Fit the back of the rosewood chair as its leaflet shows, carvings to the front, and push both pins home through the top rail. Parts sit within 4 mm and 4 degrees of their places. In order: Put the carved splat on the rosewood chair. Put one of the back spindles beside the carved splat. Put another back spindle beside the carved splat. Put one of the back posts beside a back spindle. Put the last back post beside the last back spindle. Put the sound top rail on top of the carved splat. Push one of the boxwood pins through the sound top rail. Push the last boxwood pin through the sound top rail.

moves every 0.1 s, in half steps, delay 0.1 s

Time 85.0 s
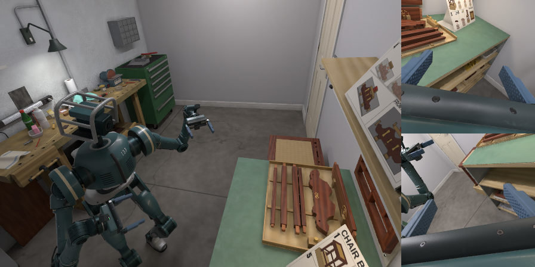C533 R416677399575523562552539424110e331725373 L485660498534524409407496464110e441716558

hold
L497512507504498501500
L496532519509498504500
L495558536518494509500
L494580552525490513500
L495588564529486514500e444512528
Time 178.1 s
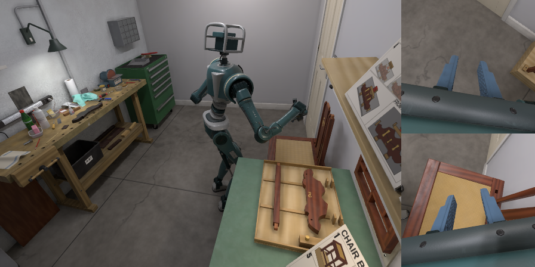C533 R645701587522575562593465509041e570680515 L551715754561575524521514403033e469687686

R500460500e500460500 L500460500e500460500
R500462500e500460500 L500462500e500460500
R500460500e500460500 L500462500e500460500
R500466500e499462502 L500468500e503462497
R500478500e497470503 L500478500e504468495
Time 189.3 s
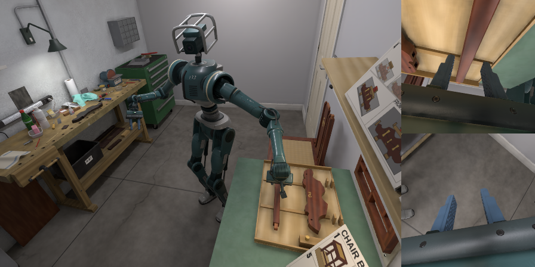C533 R364688577505575434418465454041e404665673 L575712449515586549405500530044e570641494

L501550502
L500540500
L500524500
hold
hold
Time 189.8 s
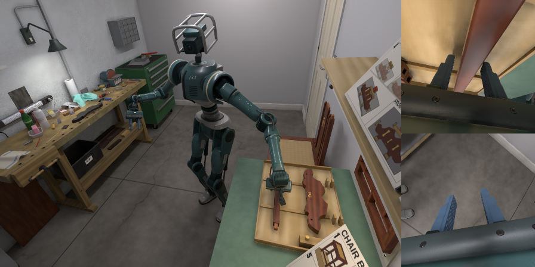C533 R364688577505575434418465454041e404665673 L575722449515586549405500530044e566645492

L500500500499500503460
L500500500501500502460
L502500499500500500460
L499500498499500498466
hold
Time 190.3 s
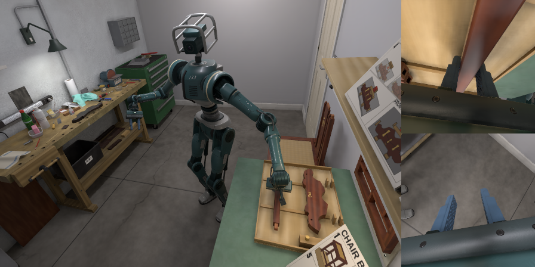C533 R364688577505575434418465454041e404665673 L575722449514586548405499530026e566645492

L500500500
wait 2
L500478500
L496454502499500503500
L485434505493504508500e541474532
L472422511484506514500e550486556
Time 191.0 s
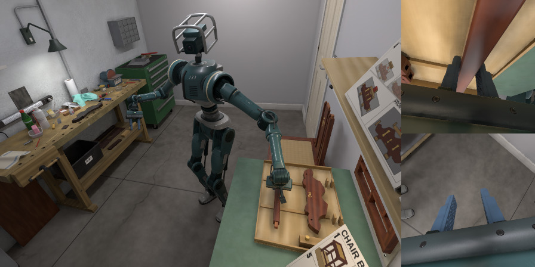C533 R364688577505575434418465454041e404665673 L575717449514587548405499530026e569643493

L462426518479510516500
L456436525474512519500
L452444529472514520500
L453446533471514518500
L455448536473516517500
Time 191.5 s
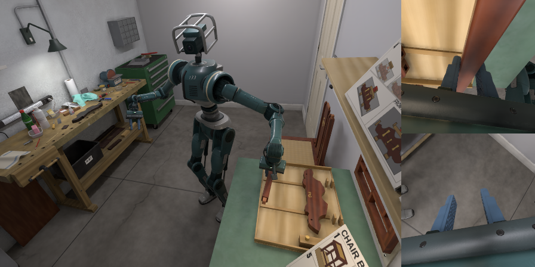C533 R364688577505575434418465454041e404665673 L565699454504596526409493540026e581642512

L457452540474518519500
L458456542474522519500
L461460545475522518500
L470464545477522517500
L476468542479522516500
